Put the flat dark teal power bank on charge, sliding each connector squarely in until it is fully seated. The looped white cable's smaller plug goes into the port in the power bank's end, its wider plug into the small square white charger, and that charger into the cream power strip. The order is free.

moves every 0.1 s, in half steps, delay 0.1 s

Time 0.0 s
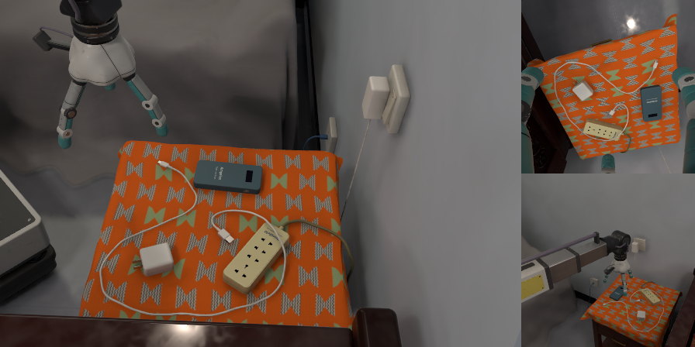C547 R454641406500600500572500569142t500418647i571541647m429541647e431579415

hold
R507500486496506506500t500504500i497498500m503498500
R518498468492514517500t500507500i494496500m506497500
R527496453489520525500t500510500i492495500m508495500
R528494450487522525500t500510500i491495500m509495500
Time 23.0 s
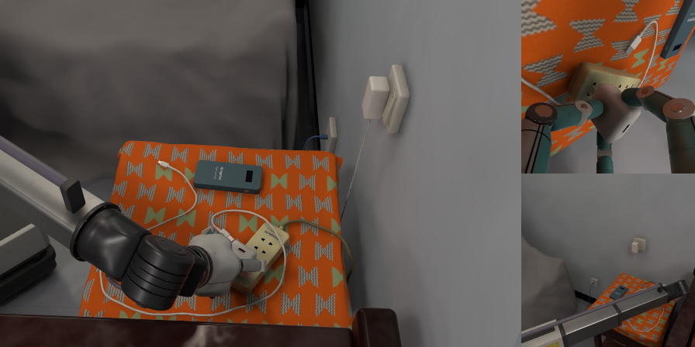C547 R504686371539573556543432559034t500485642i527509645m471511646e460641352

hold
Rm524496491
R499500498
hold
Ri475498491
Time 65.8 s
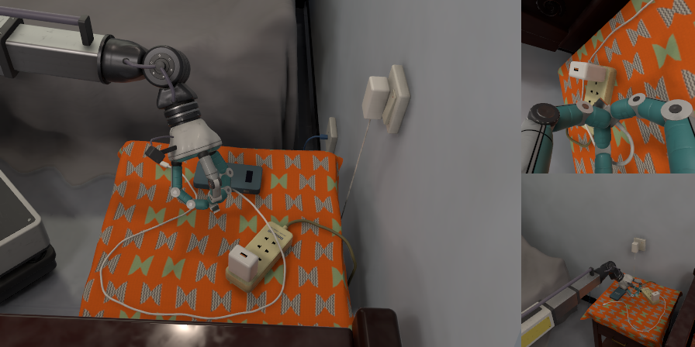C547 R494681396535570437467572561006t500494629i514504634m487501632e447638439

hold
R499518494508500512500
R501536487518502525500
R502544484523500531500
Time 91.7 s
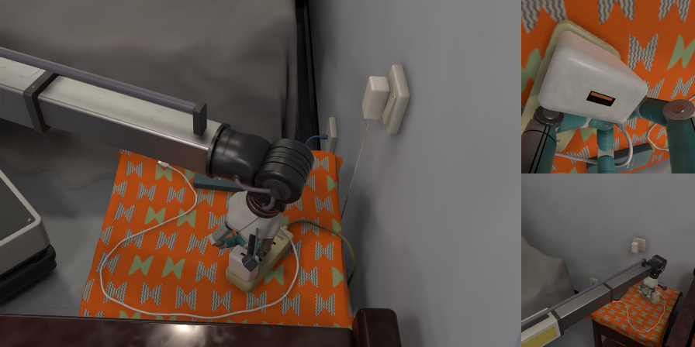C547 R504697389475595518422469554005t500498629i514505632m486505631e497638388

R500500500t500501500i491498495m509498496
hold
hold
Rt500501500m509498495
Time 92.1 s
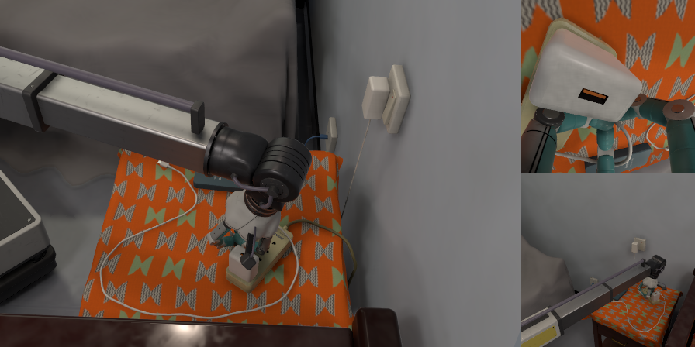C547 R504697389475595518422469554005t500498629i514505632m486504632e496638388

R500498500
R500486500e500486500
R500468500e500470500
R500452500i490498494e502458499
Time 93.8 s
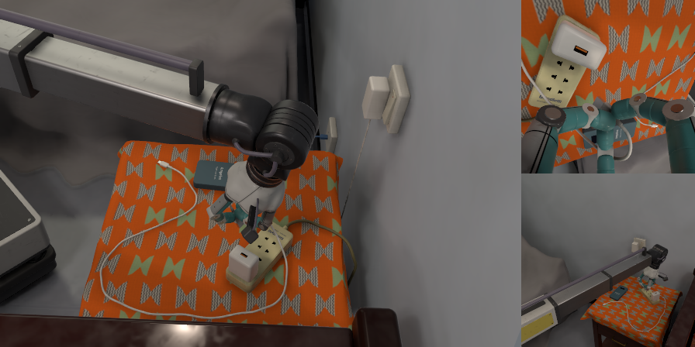C547 R504679389476595519424469557004t500499629i514504633m486504632e495621387

R503500492508536494500
R500498491508536494500
R500496491509534496500
R500494491509534496500
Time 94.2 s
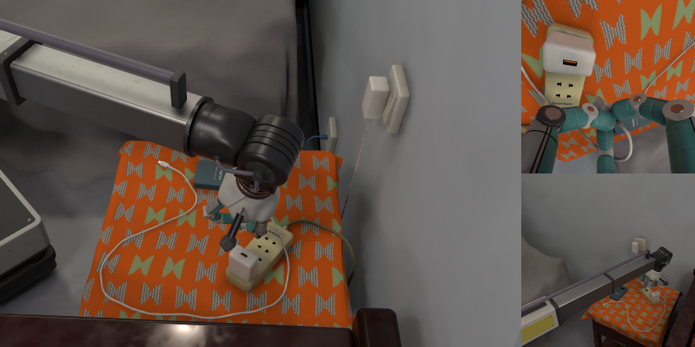C547 R504679388486594530439468573004t500499629i514504633m486504632e490621380

R502492490510534498500
R502490490512534497500
R502490490512534497500
R500488491513534499500
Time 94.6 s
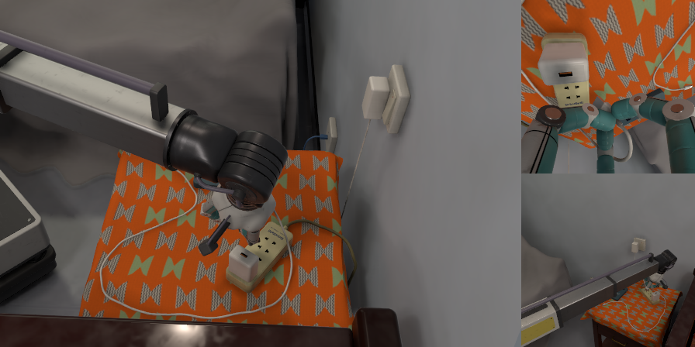C547 R505678386496592539458463583004t500499629i514504633m486504633e485621374

R501488488513534501500m511498494
R501486488513534501500
R501486488515534500500
R501484488515532500500
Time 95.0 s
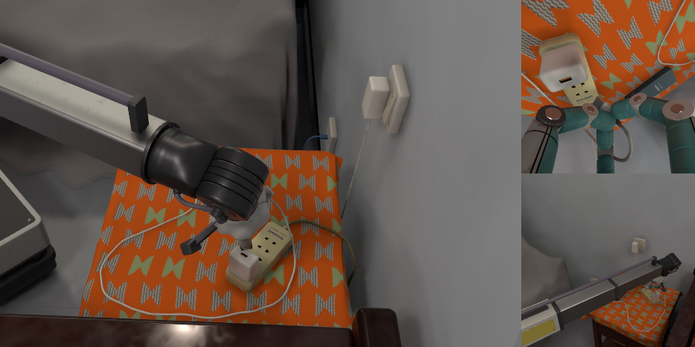C547 R506675384507588547480455587004t500499629i514504633m486504633e479621368

R502484486515532500500
R501482487516532502500
R501484487516532502500
R502482484518532501500
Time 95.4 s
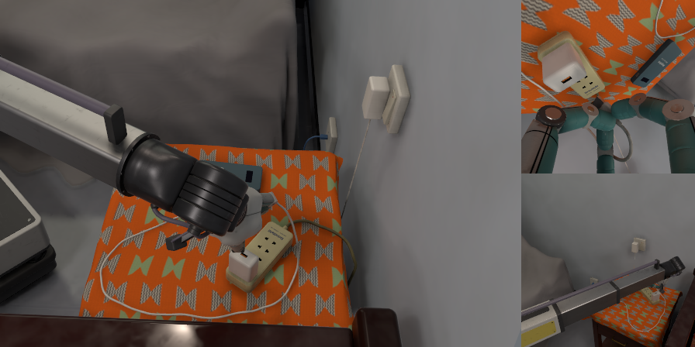C547 R506672382519582553501446584004t500499629i514504633m486504633e473621362

R500480485519532503500
R502480484520530504500
R502478484521530504500
R500478480521530502500
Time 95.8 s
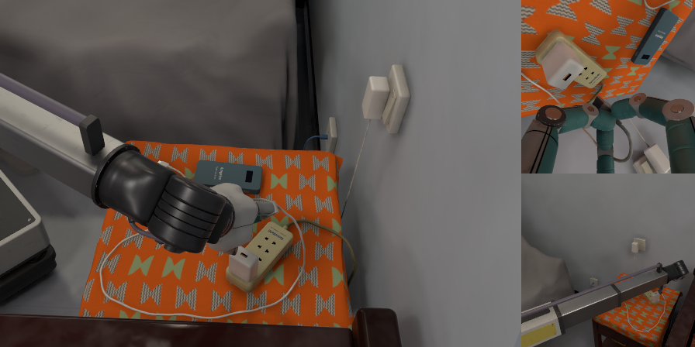C547 R507667379530576558520436574004t500499629i514504633m486504633e468621357

R498478481521530502500
R499476483521528504500
R499478483521526504500
R500486489514516502500i489498494
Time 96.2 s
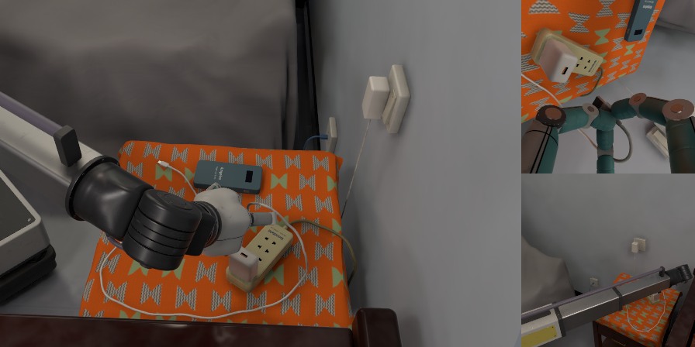C547 R507662375541568561536426557004t500499629i514504633m486504633e462621352

R498494496
hold
hold
hold
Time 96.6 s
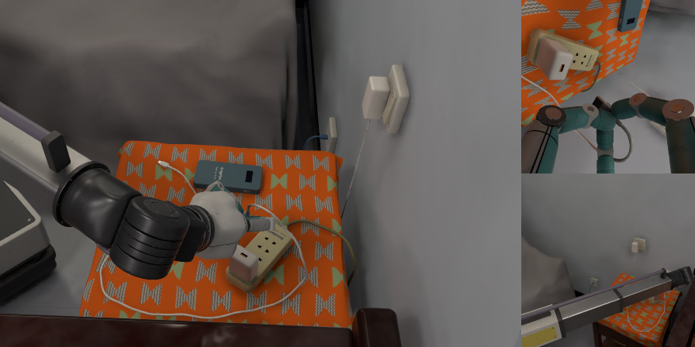C547 R507660373544564562541424550004t500500629i514504633m486504633e459621350

hold
R500502500
R500512500e500512500
R500528500e500528500
R500544500e501540502
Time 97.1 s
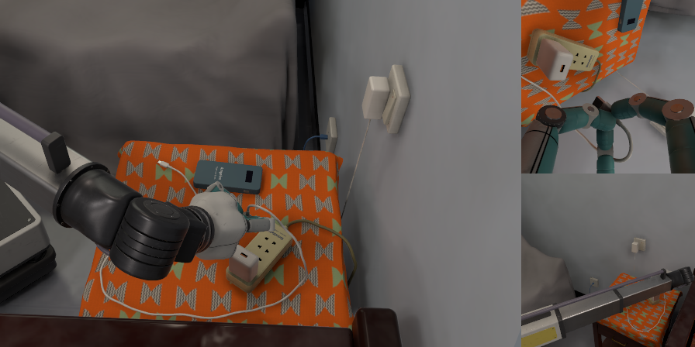C547 R507661374544564562541424550004t500500629i514504633m486504633e459622350

R500554500e502546504
R500556500e502546504
R500552500e501546502
R500542500e499546498
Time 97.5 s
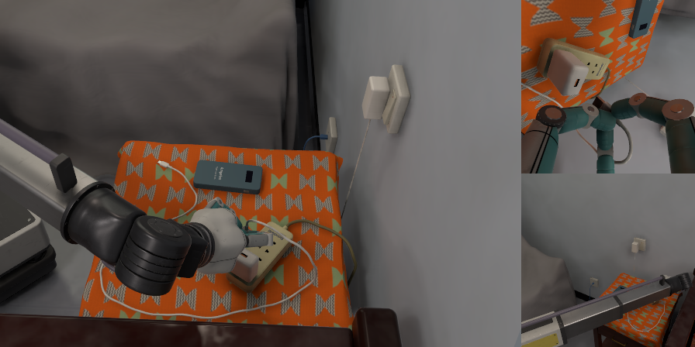C547 R507671373544565562542424551004t500500629i514504633m486504633e460631351

R500524500i488499494e498528496
hold
hold
Ri488499493m512498493
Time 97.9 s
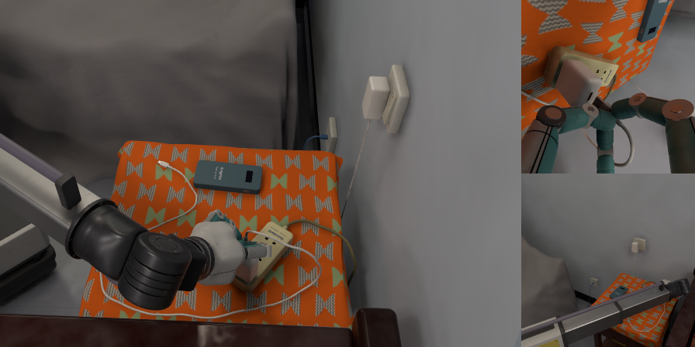C547 R507677374544564562541423550004t500500629i514504633m486504633e459637350

Ri489498493m511498494
hold
R502496499502498499500
R505492496503494497500
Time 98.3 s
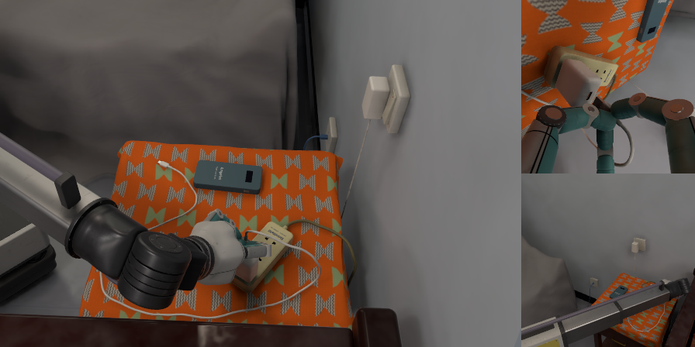C547 R507677373544564562541424550004t500500629i514504633m486504633e459637350

R505492496503494497500
hold
hold
hold
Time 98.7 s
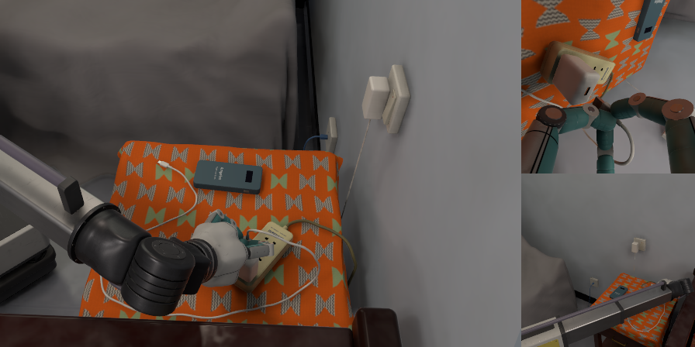C547 R508676373544562565538422550004t500500629i514503633m486504633e461637348

hold
R500508500e498510501
R500518500e498520501
R500522500e498522501
Re498514501
hold
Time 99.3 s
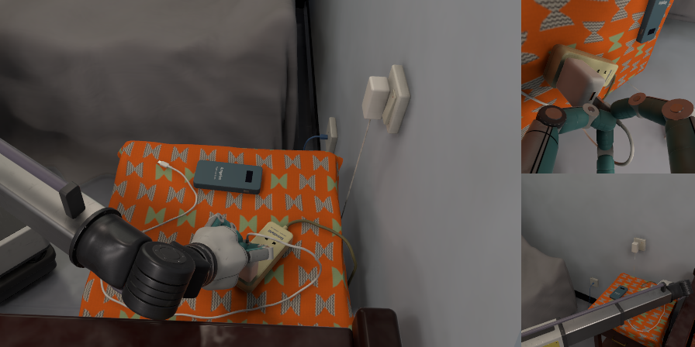C547 R508678373544562565538422550004t500500629i514503633m486504633e461640349

hold
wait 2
R501500502
hold
hold
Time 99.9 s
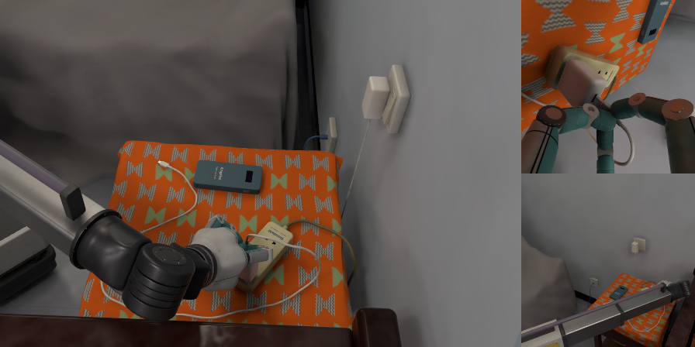C547 R508679373544562565538422550004t500500629i514503633m486504633e461640349

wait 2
R500502500
hold
R500502500
R500502500
hold
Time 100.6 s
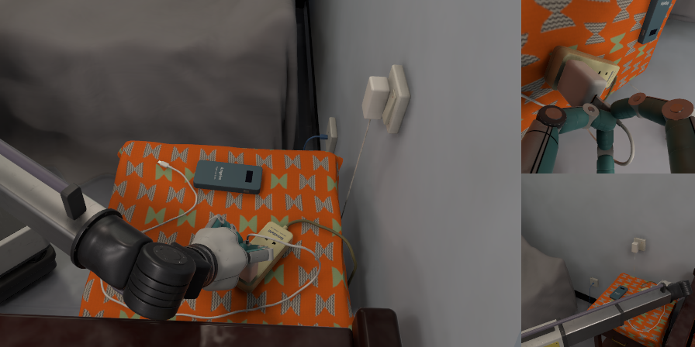C547 R508679373544562565538422550004t500500629i514504633m486504633e461641349

R500500500
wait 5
R500498500
R500496500
hold
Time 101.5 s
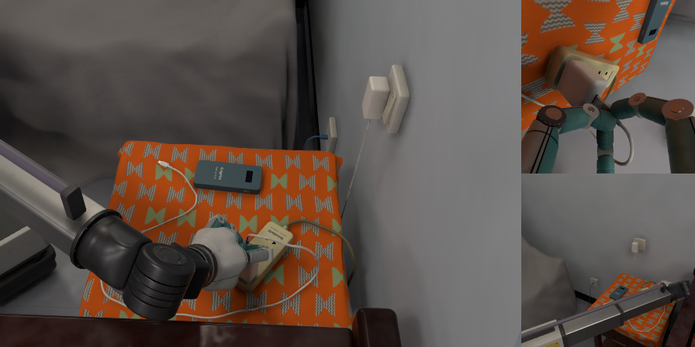C547 R508679373544563565538422550004t500500629i514503633m486504633e461641349

hold
R497498499
R493498499
hold
R497500499
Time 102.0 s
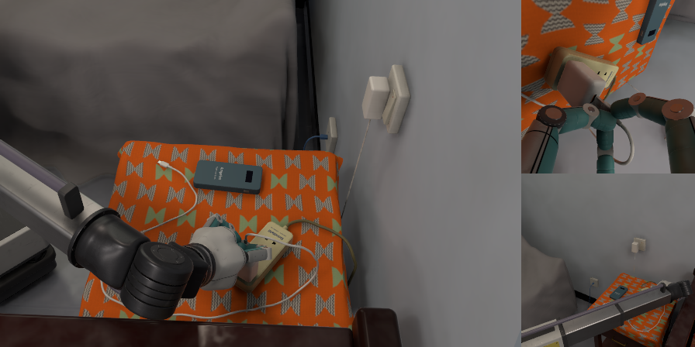C547 R507678373544563565538422550004t500500629i514503633m486504633e460640349

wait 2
R501500497
hold
R499500498
hold
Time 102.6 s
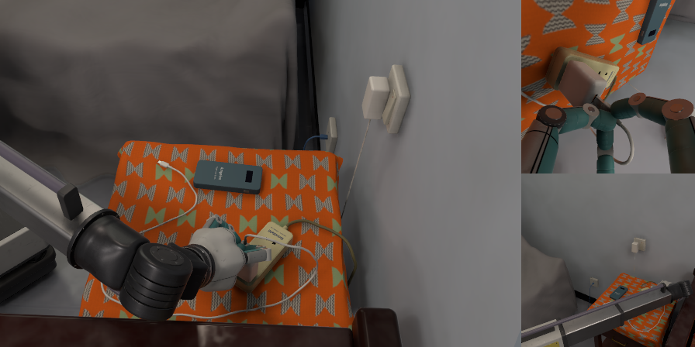C547 R507679373544563565538422550004t500500629i514503633m486504633e460640348

hold
hold
hold
R501500502
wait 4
R500502500
R500506500
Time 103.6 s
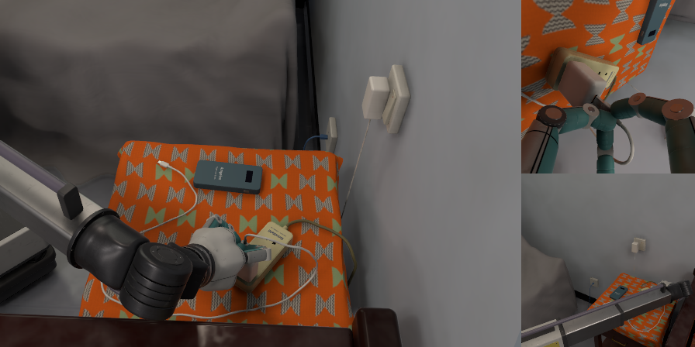C547 R507679373544563565538422550004t500500629i514503633m486504633e460640348

R500506500
R500506500
R500500500
Rm511497494
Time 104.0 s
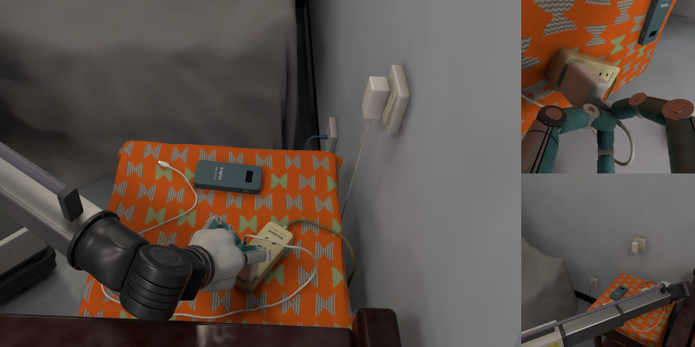C547 R507680373544562565538422550004t500500629i514504633m486505633e460641348

hold
hold
hold
hold
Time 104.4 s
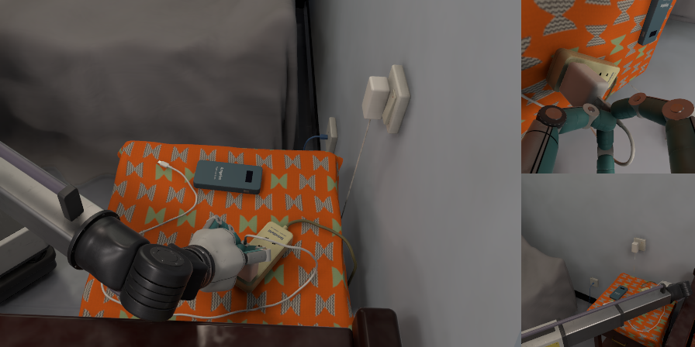C547 R507679373544563565538422550004t500500629i514504633m486504633e460641349

hold
R499500498
hold
hold
Rm511498494
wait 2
R501500502
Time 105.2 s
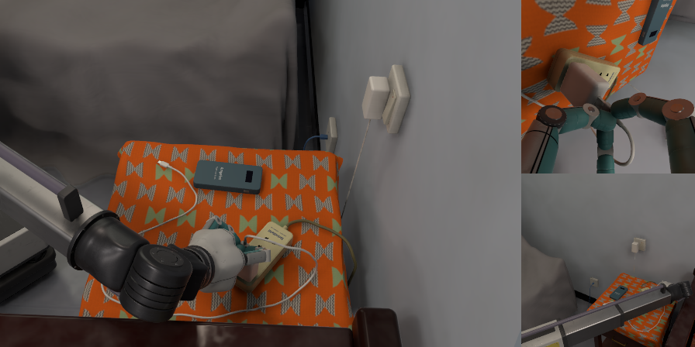C547 R507679373544563565538422550004t500500629i514504633m486504633e460641348

hold
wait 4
R500502500
hold
R500502500
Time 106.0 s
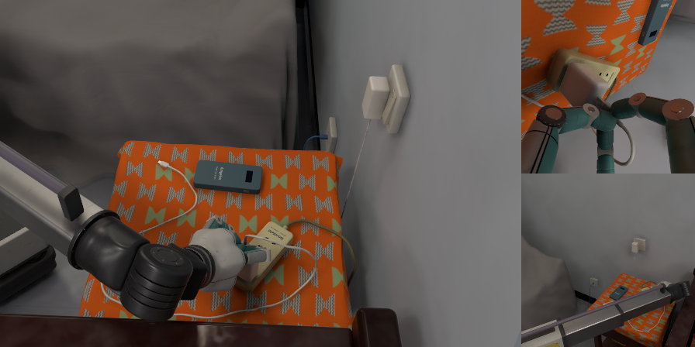C547 R507679373544563565538422550004t500500629i514504633m486504633e460641349

R500500500
hold
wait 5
R502500499
hold
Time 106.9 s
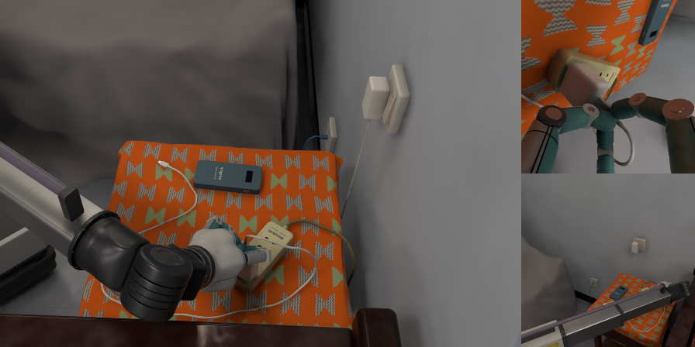C547 R507680373544562565538422550004t500500629i514504633m486504633e460641349

hold
hold
hold
hold
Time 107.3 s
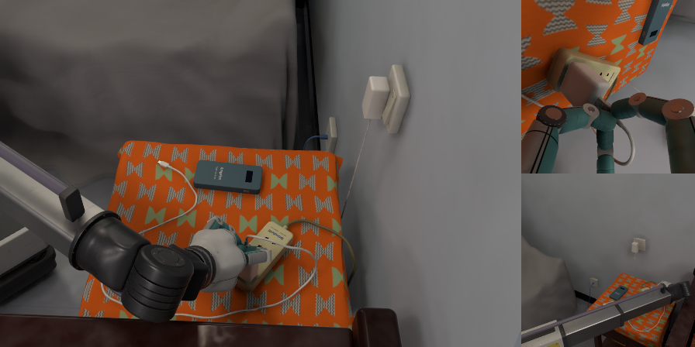C547 R507680373544563565538422550004t500500629i515504633m486504633e460641349

R500502500
R500504500
R500506500
R500506500
R500498500
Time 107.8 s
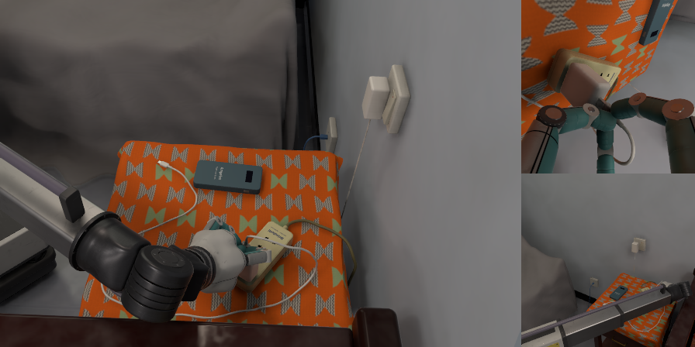C547 R507680373544562565538422550004t500500629i515504633m486504633e460642349

hold
hold
hold
hold
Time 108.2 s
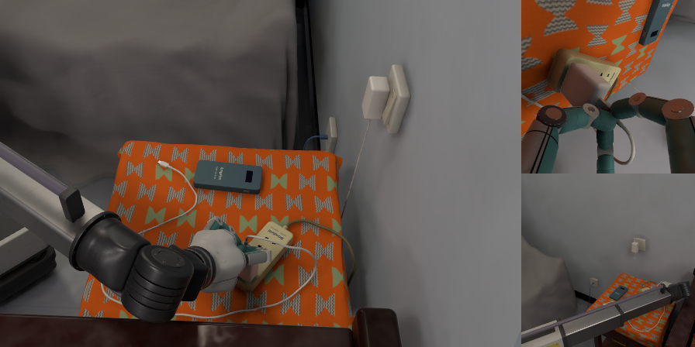C547 R507680373544563565538422550004t500500629i515503633m486504633e460642349

R500500500
R500502500
R500504500
R500506500
R500506500
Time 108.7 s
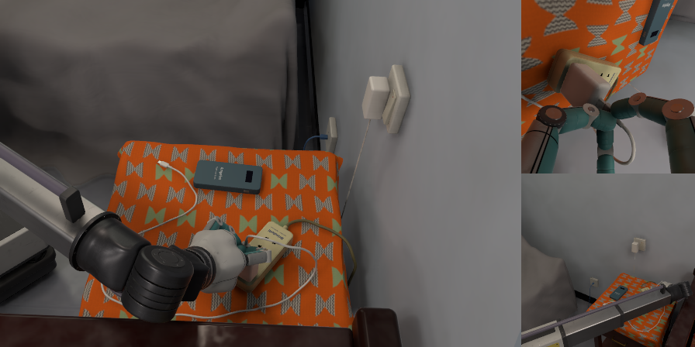C547 R507680373544562565538422550004t500500629i515504633m486504633e460642349

hold
R500500500
hold
hold
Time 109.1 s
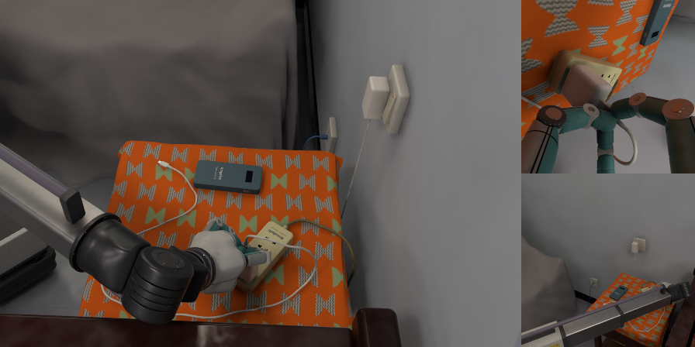C547 R507681373544562565538422550004t500500629i515503633m486504633e460642349

hold
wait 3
R500502500
R500504500
R500506500
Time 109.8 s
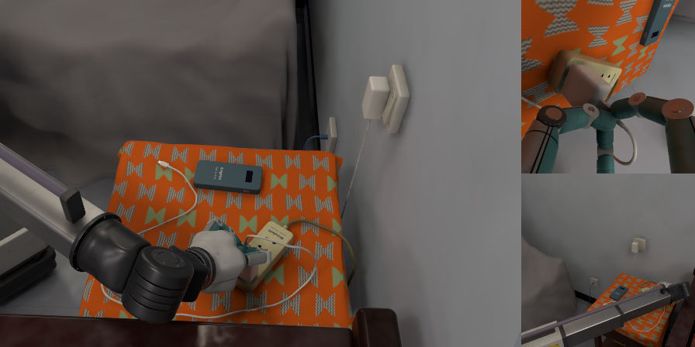C547 R507681373544562565538422550004t500500629i515503633m486504633e460642349

hold
R500500500
hold
hold
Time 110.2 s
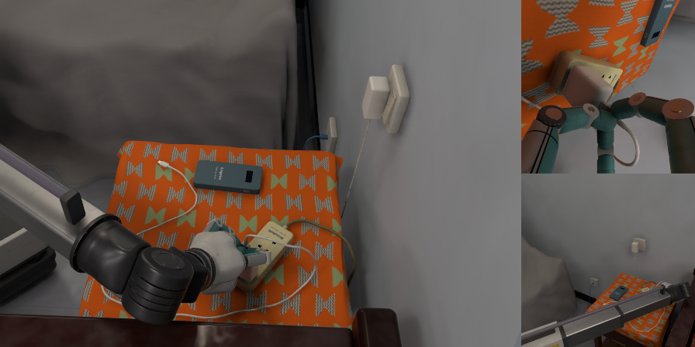C547 R507681373544562565538422550004t500500629i515503633m486504633e460643349

hold
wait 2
Rt500503498i485497490m515495490
Rt500505496i482495487m518493487
Rt500505496i481495487
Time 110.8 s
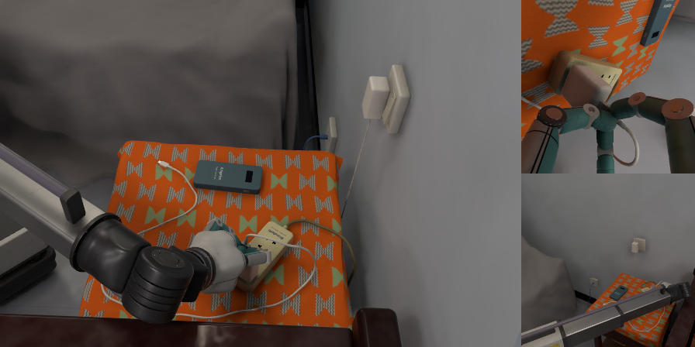C547 R507681373544562565538422550004t500501628i515503633m486504633e460643349

Rt500503498
Rm518495487
hold
hold
R500504500
